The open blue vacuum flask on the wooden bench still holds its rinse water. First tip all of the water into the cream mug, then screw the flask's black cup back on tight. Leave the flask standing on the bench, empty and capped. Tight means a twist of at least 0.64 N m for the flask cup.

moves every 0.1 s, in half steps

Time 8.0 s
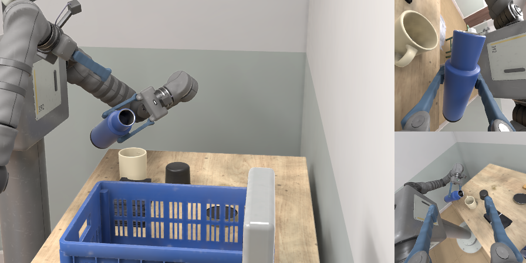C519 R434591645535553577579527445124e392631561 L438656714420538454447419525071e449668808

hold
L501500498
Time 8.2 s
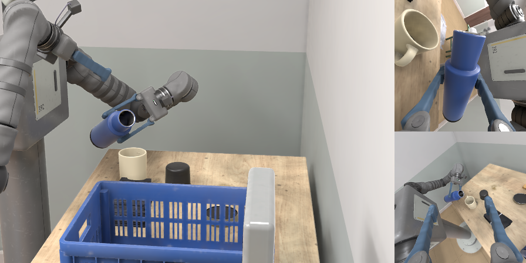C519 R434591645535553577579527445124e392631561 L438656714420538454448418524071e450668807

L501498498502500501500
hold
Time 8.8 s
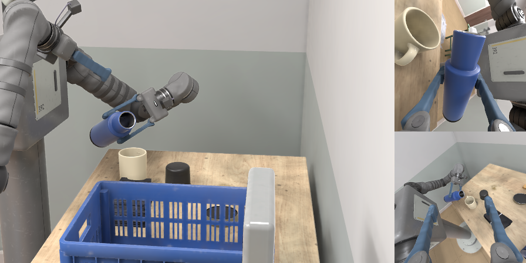C519 R434591645535553577579527445124e392631561 L438657714419538456450416521071e450668807

L500510500529500515500
L500512500534500518500
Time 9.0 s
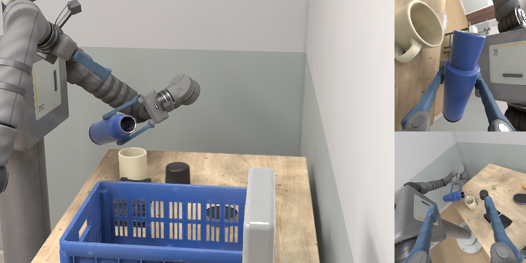C519 R434591645535553577579527445124e392631561 L438658714417537459454412513071e451668805

L500510500535500519500
L500508500534500518500
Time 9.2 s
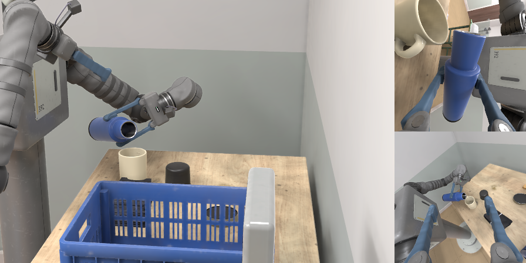C519 R434591645535553577579527445124e392631561 L438659714415536463459409504071e453667804

L500506500529500515500
L501502498524500511500
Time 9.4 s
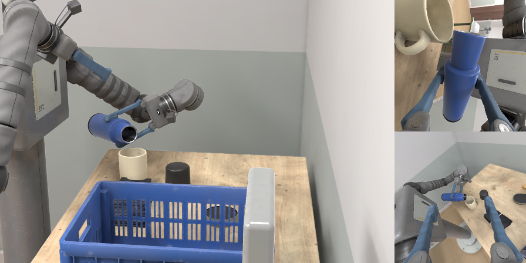C519 R434591645535553577579527445124e392631561 L438659714413536466463407497071e454667802

L501498498519500508500
L500498500513500506500
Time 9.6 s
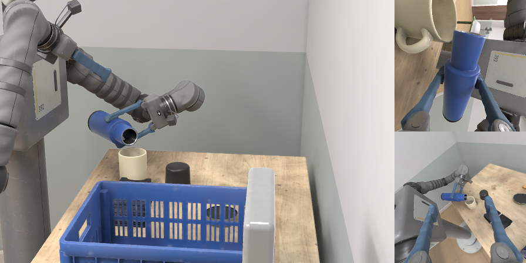C519 R434591645535553577579527445124e392631561 L438659714412535468465407492071e455666801

L500498500509500504500
L500496500507500505500
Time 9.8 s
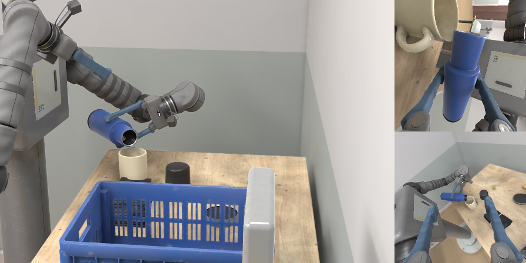C519 R434591645535553577579527445124e392631561 L438659714412535469466406490071e455666801

L501496498507500505500
L501496498507500505500
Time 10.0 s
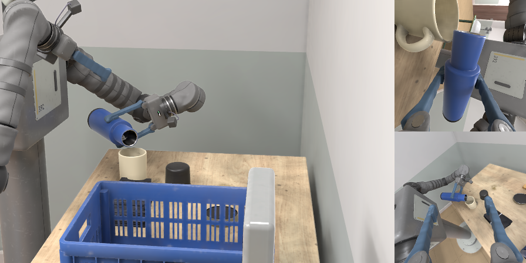C519 R434591645535553577579527445124e392631561 L438659714411534469468406488071e455666801

L500496500507500505500
L500496500506500502500
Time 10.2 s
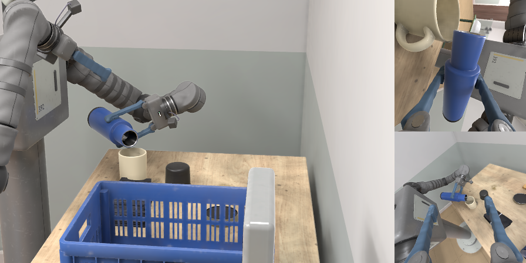C519 R434591645535553577579527445124e392631561 L438659714411534470469406487071e456666800

L500496500506500502500
L501496498506500502500
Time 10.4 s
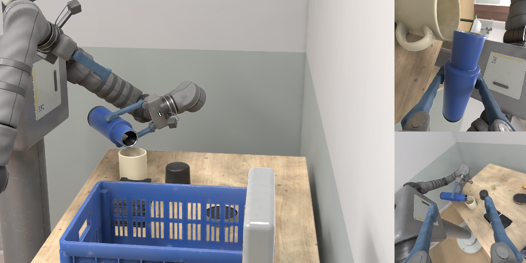C519 R434591645535553577579527445124e392631561 L438658714411534470469406485071e456666800

L500496500507500505500
L500496500507500505500
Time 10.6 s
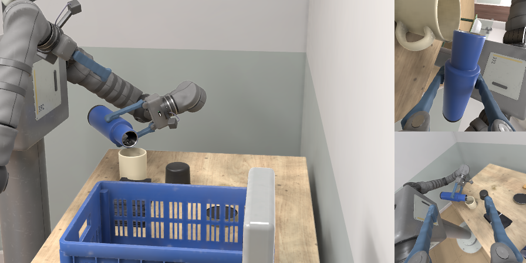C519 R434591645535553577579527445124e392631561 L438658713410534471470406484071e456666800

L500496500507500505500
L501496498
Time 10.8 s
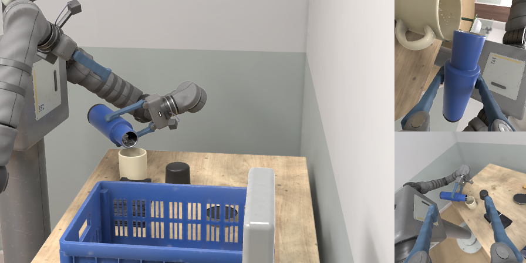C519 R434591645535553577579527445124e392631561 L438658713410533471471406482071e457666799

L501494498505500503500
L501494498506500502500
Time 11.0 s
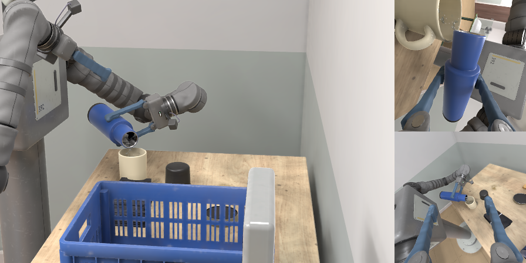C519 R434591645535553577579527445124e392631561 L438657713410533472472406481071e457665799

L500494500508500503500
hold
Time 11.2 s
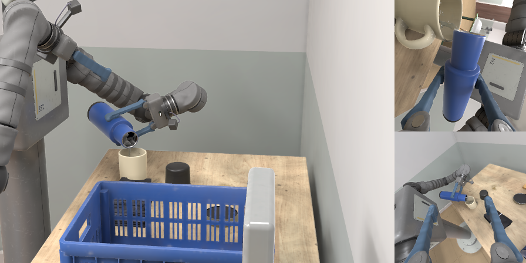C519 R434591645535553577579527445124e392631561 L438657713410533472472406479071e457665798

L501494498505500503500
L501494498505500503500
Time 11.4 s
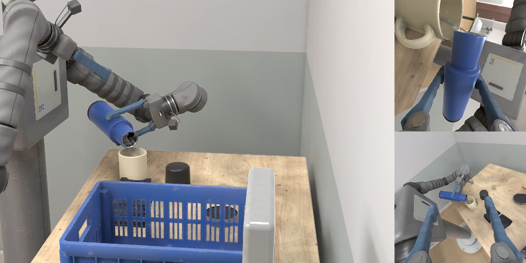C519 R434591645535553577579527445124e392631561 L438657713409532473473406478071e457665798

L501494498507500505500
L501494498507500505500
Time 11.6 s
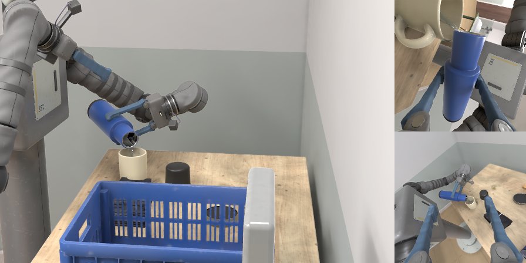C519 R434591645535553577579527445124e392631561 L439656713409532473474406477071e458665798

L501494498508500503500
L501494498508500503500
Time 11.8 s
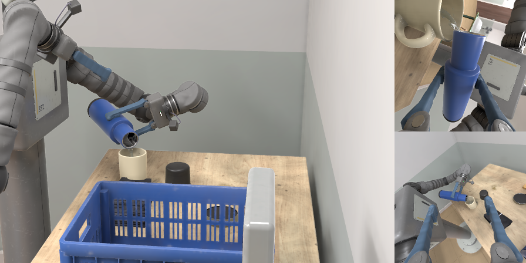C519 R434591645535553577579527445124e392631561 L439656713409531474475407475071e458665797

L501492498508500503500
L501492498508500506500
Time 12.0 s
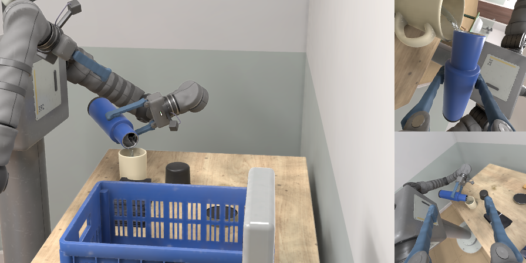C519 R434591645535553577579527445124e392631561 L439655713408531475476407473071e459665797

L502490497510500507500
L503488495514500507500
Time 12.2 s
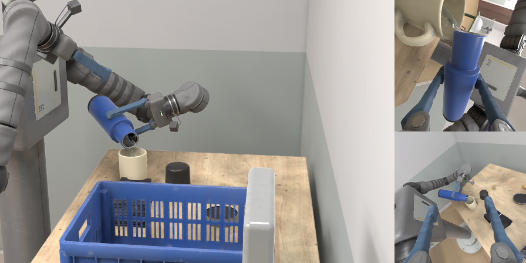C519 R434591645535553577579527445124e392631561 L439655712408530476478407470071e459664796

L505484493516500509500
L503482492518500510500e509502477
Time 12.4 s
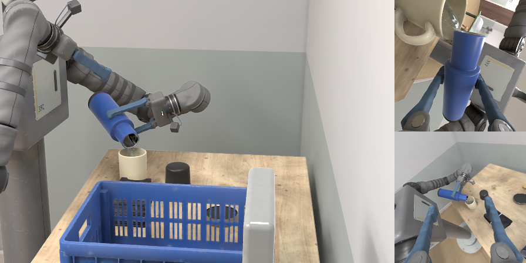C519 R434591645535553577579527445124e392631561 L439653712407529477480408465071e460664795

L504480491521500512500
L506476487525500513500
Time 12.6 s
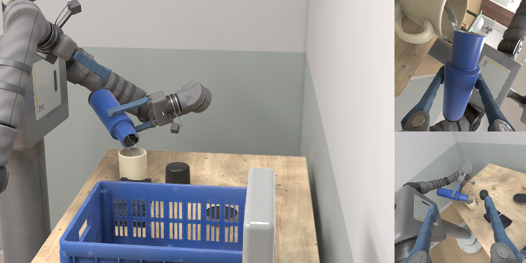C519 R434591645535553577579527445124e392631561 L440652711406527479483410460071e461664792

L510474482530500516500
L510470478534500518500
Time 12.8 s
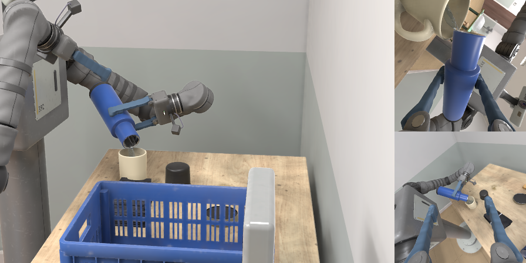C519 R434591645535553577579527445124e392631561 L440650710405525481486412454071e462664790

L511470476535500519500
L511470476535498519500
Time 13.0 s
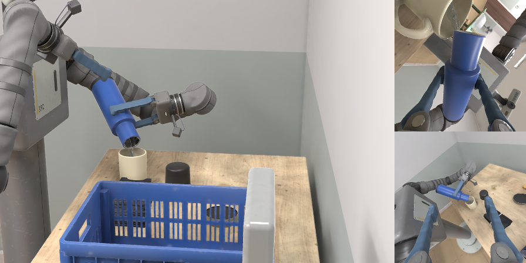C519 R434591645535553577579527445124e392631561 L442647707403520484493418443071e464663786

L513474477532498517500
L511480481527500514500
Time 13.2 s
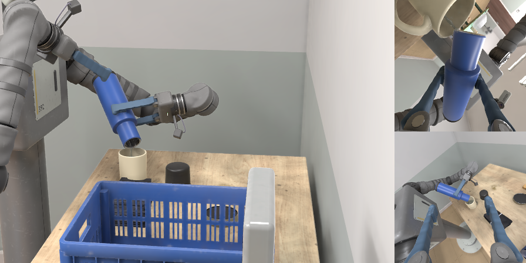C519 R434591645535553577579527445124e392631561 L443645706403517485497424435071e465663783

L507486486519500511500
L504492491513500506500
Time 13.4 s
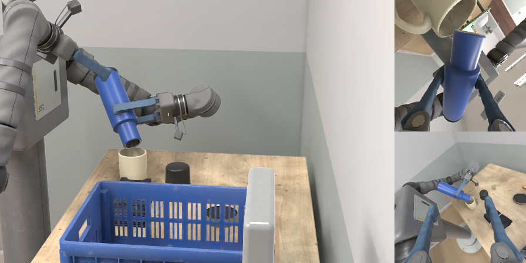C519 R434591645535553577579527445124e392631561 L443644704402515486499427431071e466662781

hold
hold
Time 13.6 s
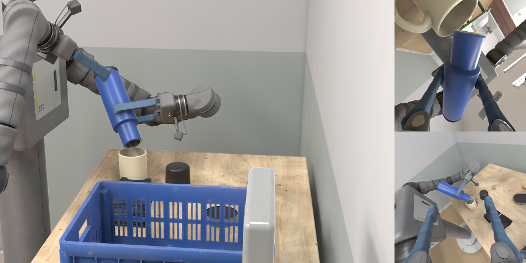C519 R434591645535553577579527445124e392631561 L443643704402514486500429430071e466662780

L500498500
hold
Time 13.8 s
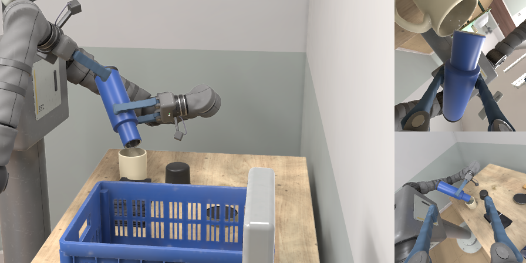C519 R434591645535553577579527445124e392631561 L443643704402514486500429430071e466662780

hold
hold
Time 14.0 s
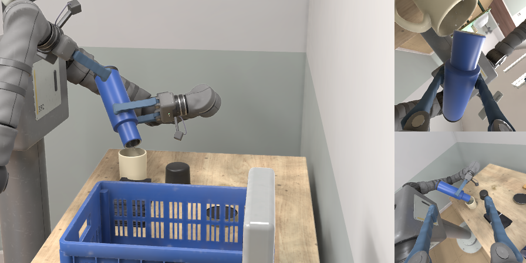C519 R434591645535553577579527445124e392631561 L443643704402514486500429430071e466662780

hold
L499502504495500497500
